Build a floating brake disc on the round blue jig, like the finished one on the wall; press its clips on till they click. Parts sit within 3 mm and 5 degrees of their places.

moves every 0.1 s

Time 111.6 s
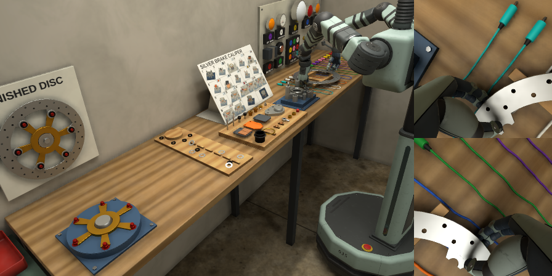C529 R671654719444570457556571543023t512521604i520557605m505557605r491534556e719566678 L625652681550571550550429551024t512479605i520442605m505443605r492466556e619561608

hold
R500499498
Rt500501500i500498500m500499500 Lt500497500i500502500m500502500
Rt500504500i500495500m500495500 Lt500493500i500505500m500505500
Li500505500m500505500
Rt500504500i500495500m500495500 Lt500494500i500505500m500506500
Rt500503500i500495500m500495500 Lt500494500i500505500m500506500
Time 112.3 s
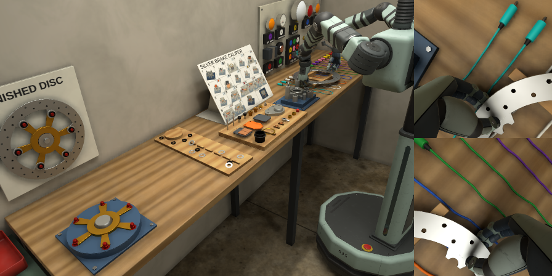C529 R671654719444570457556571543014t512525604i520552605m505552605r491534556e719566678 L625652681550571550550429551012t512473605i520448605m505449606r492466556e619561608

Rt500503500i500495500m500495500 Lt500499500i500505500m500506500
Rt500503500i500499500m500495500 Li500501500m500506500
Rt500503501m500495500 Lt501491497i499504498m500503498
Rt500500501i500498499m500499499 Lt503477491i498510496m499508495r500500498
Rt501511496i499491497m499494497r500500499 Lt504466483i497516493m499513491
Rt503523489i497485494m499489493r500500497 Lt505466482i497517493m499516491r500500497
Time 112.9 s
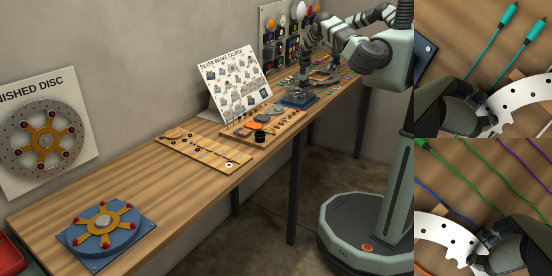C529 R671654719444570457556571543008t513529605i520550605m505548605r491534555e719566678 L625652681550571550549429550005t512469604i519450605m506452605r492466554e619561608

Rt504531482i496481492m499484490
R500497498t504528484 L500499497500500501500t505469483m497516491r500500498
R501492499t504527485m499484490r500500498 L500493497i499517493m500516490r500500498
R500484499t504526486m500483490r500500498 L500485498r500500498
R500474498i494482492r500500498 L499474498
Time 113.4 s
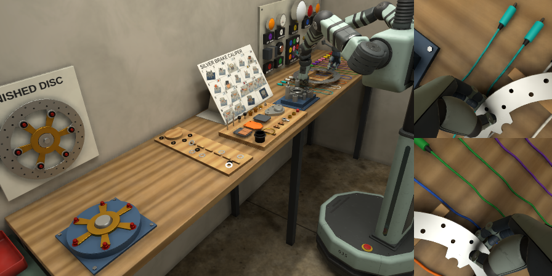C529 R671651719443570456556572542002t513533602i523548605m505547605r491534552e719565678 L625650681550570550549429550003t511467603i517450605m504452606r492466551e618559608

R501465497r500500498 L499465497t506471484i500518492m500517489r500500498
R501456497502500499500 L498457497
R501452497i497481492r500501498 L498453498499501501500
R501451496501501499500 L498452498r500499498
R500452494501501499500 L496453496499501501500
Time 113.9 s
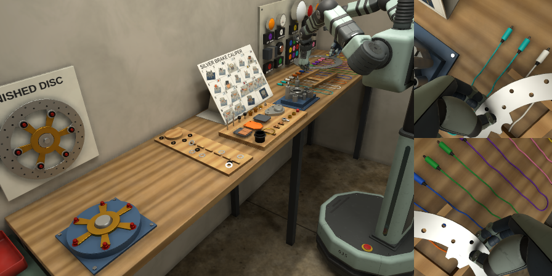C529 R671629719443570457556571542002t513533602i523548605m504547605r491534549e720553673 L624628681551570550550429550003t511467603i517450605m504452606r492466549e619547602

R493458485501501499500t503525487r500501498 L490458488500502501500
R486466475501501499500 L483465477
R479478466501501499500 L476478468499502501500t506472485r500499499
R475489460502501499500i491481491r500501499 L473490463e490482479
R475496459502501499500 L472496461499502501500e490484479
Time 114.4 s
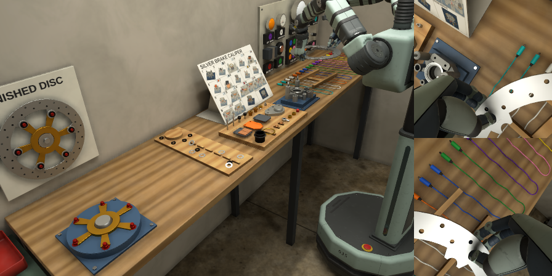C529 R662614705442570459558571540002t514533603i524548605m504547605r491535547e722544668 L614613669552570549551428548003t511466603i517450605m504452606r492464547e614534590

R475498459501501499500 L472497462499502501500e489487479
R475498459501501499500 L472498462e489489480
R474498459501501500500 L472498461499502501500
R474498459501502500500 L472498460
R475498459 L473498461499501501500t505472485m500518488
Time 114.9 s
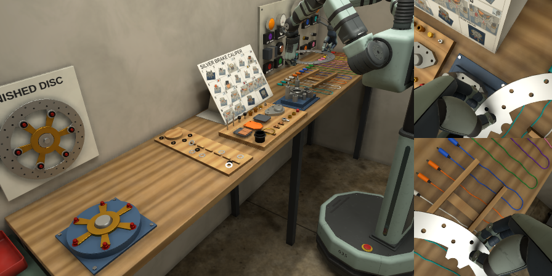C529 R647614684440570461559571538002t513533602i521549605m504547605r491536546e719542668 L598613649554570547552428546002t511466603i517450605m504452606r492464547e607526576

R475498459501501499500e479500498 L473498461499501501500
R474498460i495480490m500483488 L473498461
R474499460 L473498461
R474498461 L473498461
R474498461502500499500 L474498461
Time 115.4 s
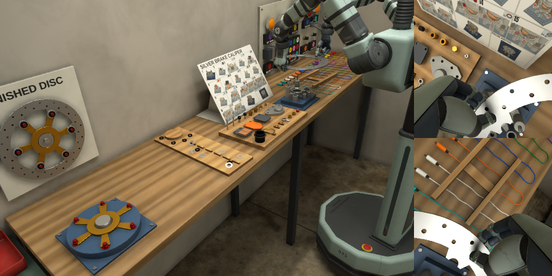C529 R631614663440570461559571538002t512533602i519548605m504547605r491536546e707541666 L582613629555570547553428545002t511466603i517450605m505452606r492464547e602523562

R475498461 L475498461
R475498461501500499500 L475498461
R475498462 L475498462
R475499462 L475498462
R475499462 L475498463t504473486m499519487
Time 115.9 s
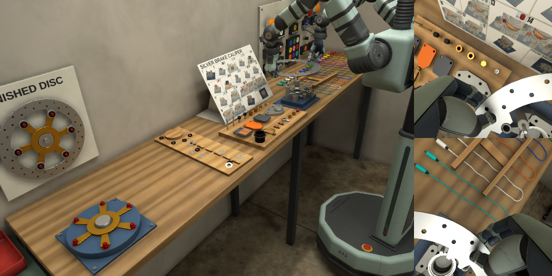C529 R617614644440571462559571538002t512533602i519549605m504547605r491536546e691540658 L568613610555570547553428545002t511466603i517450605m505452606r492464547e598522551

R478498466 L477497466
R481498471t504524488m499482488 L481497471
R487498478 L487497478
R492498485 L492497485e499501503
R497498492 L497497493
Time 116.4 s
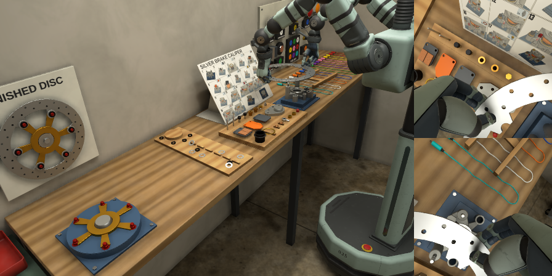C529 R605614628441571461560571538002t512533602i519549605m506547605r491536546e679541650 L556613594555570547553428545002t511466603i517450605m504452606r492464547e597522546

hold
hold
hold
B500502500
B499506501
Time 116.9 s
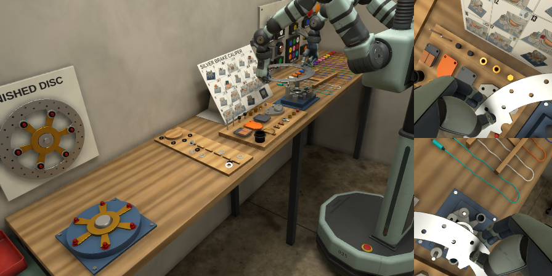C529 R604614627440570461559571538002t512533602i519549605m506547605r491536546e678541649 L555613593554570546553428546002t511466603i517450605m504452606r492464547e596522546

B499510501
B499514501
B499517502
R501499499 B498521503
B497525503
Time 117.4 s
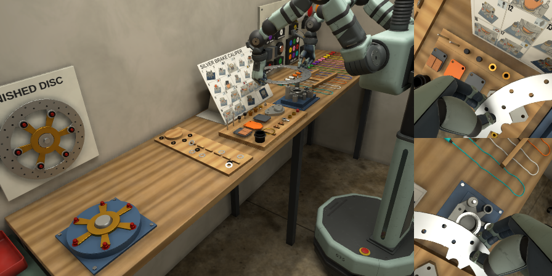C529 R598614621441570461559571538002t512533602i519549605m506547605r491536546e672541643 L548613586554570547553428546002t511466603i517450605m504452606r492464547e590522540

Lt504474487m500520486 B497529503
B497532503
B496535504
B496539505
Rt504523489 L502498500 B496542505
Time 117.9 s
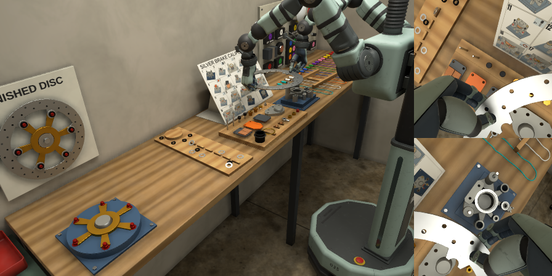C529 R584614606441570460559571539002t512533602i519549605m506547605r491536546e657541630 L535613571553570548552429547002t511466603i517450605m504452606r492464547e578522525

B496544505
B495547505
B495550505
B495552506
B494554506
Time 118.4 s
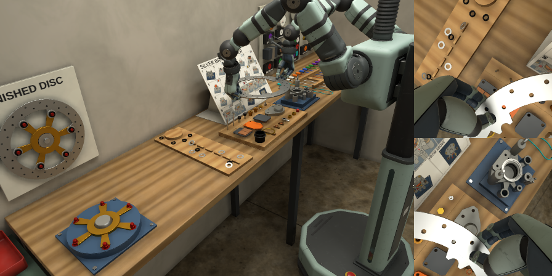C529 R564614585442570459558571540002t512533602i519549605m506547605r491536546e636541610 L515613549552570549551428548002t511466603i517450605m504452606r492464547e559522504

B494557506
B494559507
B494560507
Rt505523489m498481487 Li500517493m499520485 B494561507
B494562507
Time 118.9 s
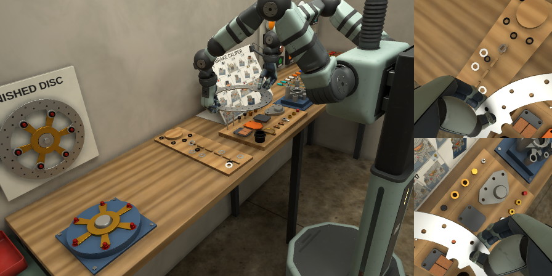C529 R539614559443570457557571542002t512533602i519549605m506547605r491536546e612541586 L492613521551570550550428549002t511466603i518450605m505452605r492464547e537522478

B494562507
Lt502474487i496513495m498521484 B493563507
B493564507
B493564507
Li497515494m498521484 B494563507
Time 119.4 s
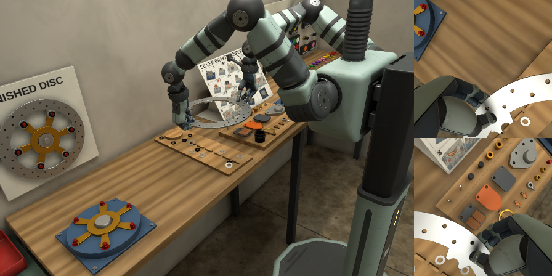C529 R514614530444570456556571543002t512533602i519548605m504547605r491536546e586541559 L468613491550570552548428551002t511466603i520450605m506452605r492464547e514522449

B494563507
B494563507
B493562507
B494560507
B494559507
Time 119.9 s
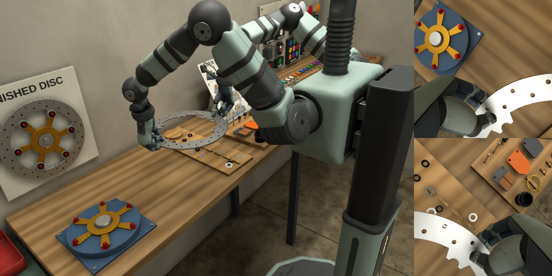C529 R490614500446570454554571545002t512533602i519548605m504547605r491536546e561541532 L445613460548570553547428552002t512466603i521450605m505452605r492464547e492522420

Ri497481491m499481486 B494558506
Lt504475488 B494556506
B495553506
B495551506
B495549506
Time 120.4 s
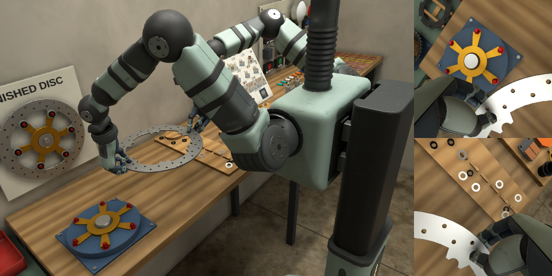C529 R470614474447570453553571546002t512533602i519548605m505547605r491536546e540541507 L425613433547570554545428553002t512467604i522451605m505452605r492464547e474522393

B495547505
B496543505
B496540504
Rt505522490m498480486 B496537504
B496534504
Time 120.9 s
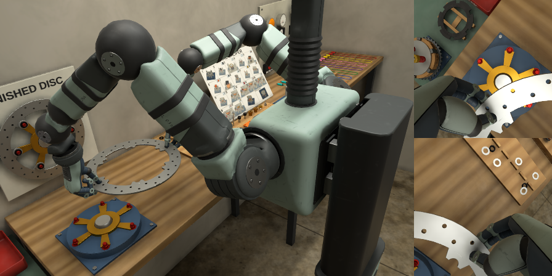C529 R454614453448570452552571547002t512533602i519548605m505547605r491536546e524541488 L411613412546570555544428554002t512467604i522451605m505452605r492464547e460522373

B497531504
B498528503
L502498501499501501500 B498524502
B498520502
B498516502
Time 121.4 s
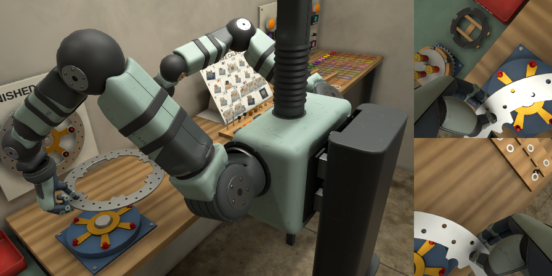C529 R445614440448570452552571548002t512533603i519548605m505547605r491536546e514541476 L402613398546569555544428554002t512467604i522451605m505452605r492464547e451523360

L504497501 B499512501
B499508501
hold
hold
Lt505475488i496516494m498522483
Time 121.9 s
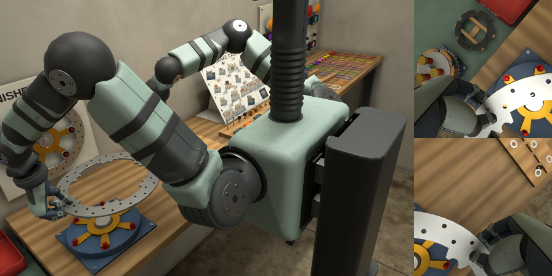C529 R443614437448570451552571548002t512533603i519548605m505547605r491536546e512541472 L400613394546570555544428554002t512467604i522451605m505452605r492464547e449522357

hold
hold
hold
Rm498480485
hold
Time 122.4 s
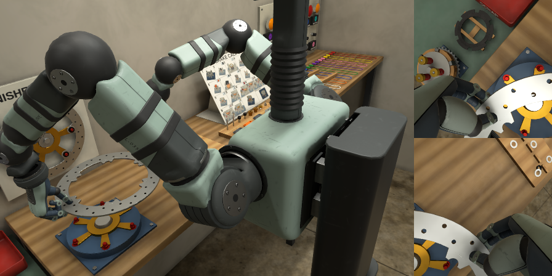C529 R443614437448570451552571548002t512533603i519548605m505547605r491536546e512541472 L400613394546570555544428554003t513467604i523451605m506452605r492464547e449523357

hold
R498506500 L499505501
R493514499 L494514500
R488523498502500499500 L488523500
R485529498502501499500 L484529500500501502500t505475488i494517493
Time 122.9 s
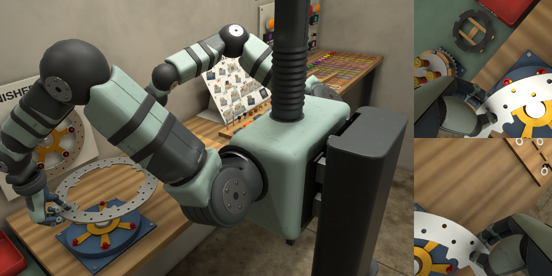C529 R440621437448571452552571548002t512533603i519548605m505547605r491536546e508544471 L397619395546570555544428554003t513467604i523451605m506452605r492464547e444526358

R484532498 L484533500500502502500
R484533498502500500500 L485533499
R487533499502500500500 L488533500
R491532499 L491532500
R496527499t505521490m498479484 L496527501
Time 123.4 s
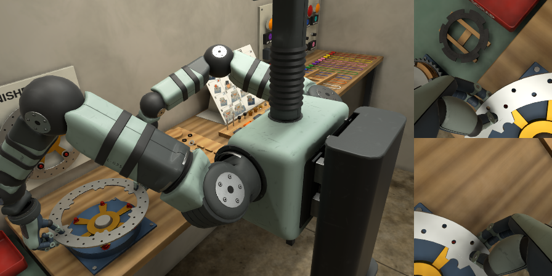C529 R431640436448571452552571548002t512533603i519548605m505547605r491536546e499557467 L387638394546569555544428553003t513467604i525451605m506453605r492464547e432539361

R499520500 L501520501
R502510500 L503510501t505474487i491517492
hold
hold
hold
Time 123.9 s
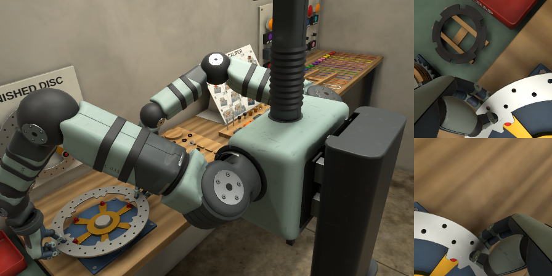C529 R430646436447571453552571548002t512533603i519548605m505547605r491536546e497560467 L387644394546569555544428553002t513467604i525452605m506453605r492464547e429543362

R502500500501500498500 L503501501498500500500
R502503500500499496500 L504505500497500499500t506474487i491518492
R502505500 L504506500
R502505501 L504506501498500500500
R503505500501500499500 L503505501
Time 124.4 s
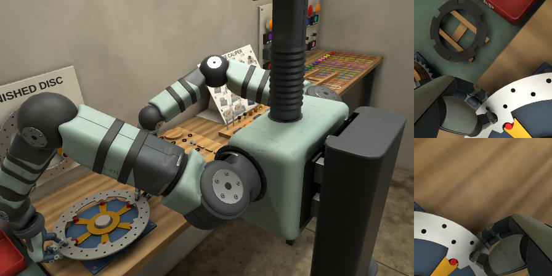C529 R430648436450571451554570547002t512533603i519549605m505547605r491536546e496562466 L387648394548569554542428555003t513467604i523451605m506452605r492464547e428545363

R503505500 L503505501
R502505500 L503505501
R502504500 L503504501t507474487i493519491
R502502500 L502502501
hold
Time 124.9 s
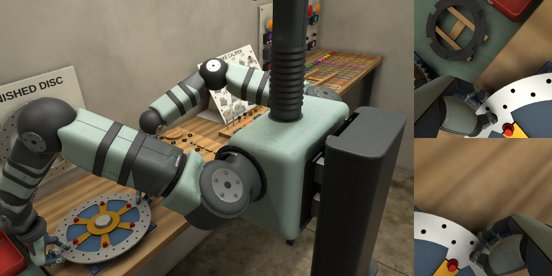C529 R430652436450571451554570547002t512533603i519548605m505547605r491536546e495564466 L387651394548569554542428555002t513467604i522452605m506453605r492464547e426547364

hold
R501499500501500500500t504516494i498485494m499483488 L503501501t506479491i496514494m498517488
Rt501506498i499495498m499494496 Lt502493498i498505499m499506497
R502499499501500499500t500499500i499500500m501500500 Lt500501500i500499500m500499500
Ri498500500m501501500
